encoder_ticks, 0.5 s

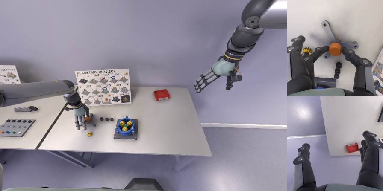R joints 141 42 -137 100 -76 34 47, 528 -325 396, 0 0 -100, 0 100 0, 126, tips 0 -75 145, 23 74 147, 0 74 147, -23 74 147. L joints 90 49 -127 75 -57 10 -62, 543 435 53, -4 0 -100, 100 -1 -4, 29, tips 0 25 145, 23 -78 145, 0 -22 147, -23 -78 145. Torso joints 871. Base. Camera 136 2 748, 68 2 -73, 2 -100 0
3657,2521,486,3185,1187,2433,2584,126,0,-75,145,23,74,147,0,74,147,-23,74,147,3078,2609,608,2901,1404,2162,1340,29,0,25,145,23,-78,145,0,-22,147,-23,-78,145,871,0,0,2048

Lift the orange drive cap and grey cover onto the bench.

3658,2521,486,3185,1187,2433,2583,126,0,-75,145,23,74,147,0,74,147,-23,74,147,3077,2608,608,2900,1404,2162,1339,47,0,34,145,23,-94,136,0,-31,147,-23,-93,137,871,0,0,2048
